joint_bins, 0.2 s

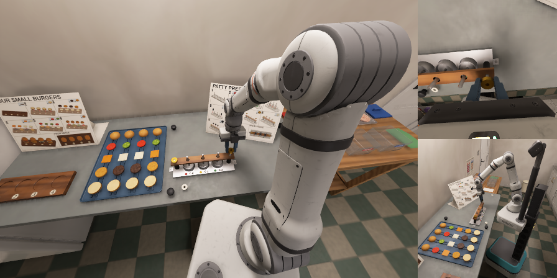R joints -25 18 123 1 53 3, 392 161 121, -22 -9 -97, 38 -93 0, 28. Torso joints 539. Base. Head 15 52. Camera -4 169 684, 60 16 -78, 25 -97 0

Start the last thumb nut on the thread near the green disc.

128 130 132 128 122 128 41 128 128 128 128 128 128
